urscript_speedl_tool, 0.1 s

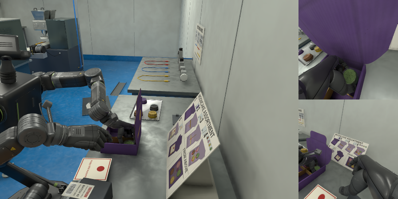R -169 444 595, 22 85 47, 94 -31 11, 48, tips 15 4 125, 15 90 126, 6 44 74, -10 41 66, -21 39 60. L -87 623 837, 22 94 -26, -76 0 -65, 34, tips 16 -13 124, 15 -79 126, 6 -45 64, -11 -42 57, -22 -41 52. Base. Camera 656, 1 42 91, 100 -2 0

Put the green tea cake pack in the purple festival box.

speedl(in_tool([0.000, 0.000, 0.000, 0.00, 0.00, 0.00]), a=5) # right
rq_move(127) # right
set_thumb([0.000, 0.000, 0.000]) # right
set_index([0.000, 0.000, 0.000]) # right
set_middle([0.000, 0.000, 0.000]) # right
set_ring([0.000, 0.000, 0.000]) # right
set_little([0.000, 0.000, 0.000]) # right
speedl(in_tool([-0.003, -0.001, 0.004, 0.00, 0.00, 0.00]), a=5) # left
rq_move(173) # left
set_thumb([0.005, 0.036, 0.005]) # left
set_index([0.000, -0.035, 0.005]) # left
set_middle([0.000, 0.000, 0.000]) # left
set_ring([0.000, 0.000, 0.000]) # left
set_little([0.000, 0.000, 0.000]) # left
set_base([0.000, 0.000, 0.00])
